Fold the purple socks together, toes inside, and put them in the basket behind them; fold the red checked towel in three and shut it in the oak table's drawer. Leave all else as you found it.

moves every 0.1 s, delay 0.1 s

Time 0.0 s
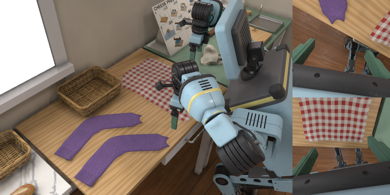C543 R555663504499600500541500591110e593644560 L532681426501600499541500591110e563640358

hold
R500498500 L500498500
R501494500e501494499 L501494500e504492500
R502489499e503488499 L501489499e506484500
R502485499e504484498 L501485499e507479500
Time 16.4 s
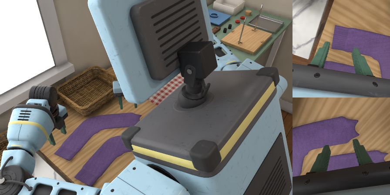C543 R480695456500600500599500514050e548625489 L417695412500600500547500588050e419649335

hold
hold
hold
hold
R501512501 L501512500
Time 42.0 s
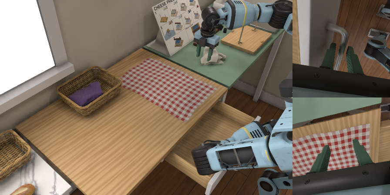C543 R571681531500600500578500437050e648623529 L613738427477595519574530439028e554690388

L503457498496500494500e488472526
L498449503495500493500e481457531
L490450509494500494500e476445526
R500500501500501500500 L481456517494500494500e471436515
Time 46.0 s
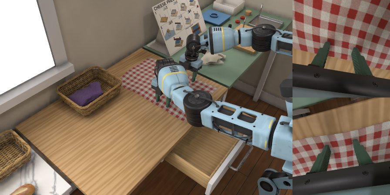C543 R556715532500600500577501436050e629644514 L521716483500600500577501437048e544651410

hold
R500506500500500499490 L500505501500500500490
R500504500500500500490 L499504501500500500490
R499504501499500500490 L498504502500500500490
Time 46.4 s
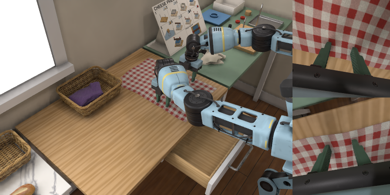C543 R556715532500600501577501436040e629644514 L521716483500600500577500437039e544651411

R499504502499500500490 L498504502500500500490
R499504501500500500490 L498504502500500500490
R499504502500500500490 L498504501500500500490
R499504502499500499490 L498504501500500500490
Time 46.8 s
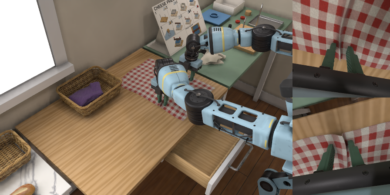C543 R555715533500600501577501436030e628644514 L520716484500600500577500437019e545651412

R499504501499500499490 L498503501500500500490
R499503500500500500490 L499502501500500500493
R500500500500500500490 L499500501500500500495
R500495500500500500494 L499494500
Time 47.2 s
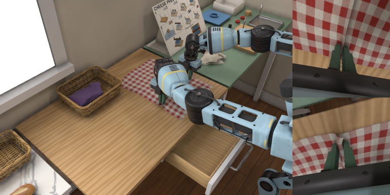C543 R555715533500600500577500436012e628644513 L520716484500600500577500437003e545651412

R500490500500500500494 L500489500e495492496
R500491500500500500495 L500491500e496491497
R501496500500500500495 Le499496499
R500500500499500500495
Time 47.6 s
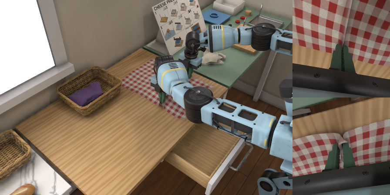C543 R555712533500600500577500436009e628643514 L520713484500600500577500437003e544648412

hold
hold
hold
R501484500 L501485499
